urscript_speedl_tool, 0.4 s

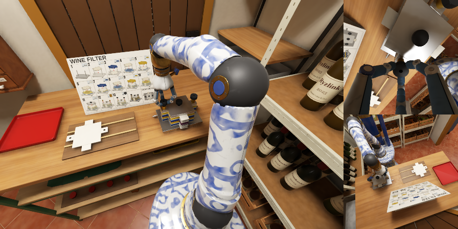R -38 445 488, 1 100 -1, 33 -1 -94, 27, tips 0 -20 144, 19 10 146, -19 12 146. Base. Camera 593, 0 74 67, 100 0 0

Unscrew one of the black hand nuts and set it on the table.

speedl(in_tool([0.005, 0.001, 0.007, 0.00, 0.00, -0.07]), a=5)
rq_move(233)
set_thumb([0.000, 0.000, 0.000])
set_index([0.000, 0.000, 0.000])
set_middle([0.004, -0.003, -0.003])
set_base([0.000, 0.000, 0.000])
